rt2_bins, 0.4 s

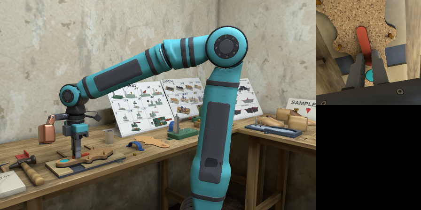R 505 115 46, 0 3 -100, -94 35 1, 13. Camera -189 782 386, 46 -87 -17, -89 -46 0

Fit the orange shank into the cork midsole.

0 128 128 126 128 128 128 255
